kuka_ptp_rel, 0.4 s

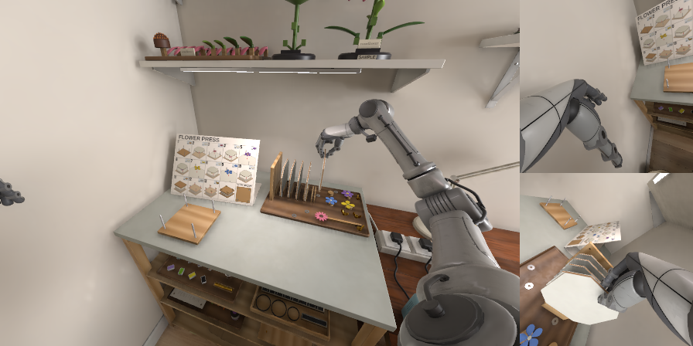R joints 31 72 8 86 89 -81 -42, 640 -599 237, 29 -8 -95, 70 70 15, 2, tips 17 41 134, 26 58 135, 7 59 135, -11 47 60. L joints 95 85 -73 104 -94 72 -137, 602 298 305, 0 0 -100, -100 0 0, 104, tips 9 10 133, 25 -112 135, 6 -113 135, -11 -113 131. Torso joints 685. Base. Head -27 30. Camera 136 -42 558, 77 -39 -51, -45 -89 0

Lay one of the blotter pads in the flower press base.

R: PTP_REL {A1 -3.72, A2 3.31, A3 0.09, A4 13.12, A5 -4.92, A6 0.55, A7 3.19}
R: GRIP(0.5)
